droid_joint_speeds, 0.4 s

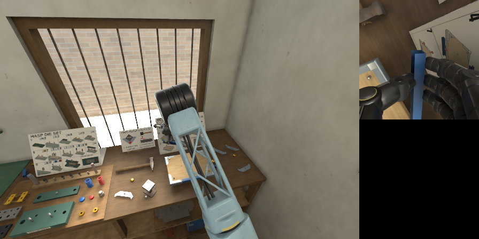R joints -19 45 -18 84 14 51 22, 826 101 144, 3 -2 -100, 92 -40 3, 7, tips 0 -16 174, 30 15 178, 0 15 178, -30 15 177. Torso joints 479. Base. Head -12 33. Camera 27 185 870, 82 -18 -55, -21 -98 0

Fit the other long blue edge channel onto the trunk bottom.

[0.27, 0.14, 0.03, 0.06, 0.11, -0.08, -0.08, 1.00, 0.000, 0.000, 0.000, 0.000, 0.000, 0.000, 0.000, 0.000, 0.000, 0.000, 0.000, 0.000, 0.000, 0.000, 0.000, 0.000, 0.00, 0.00]
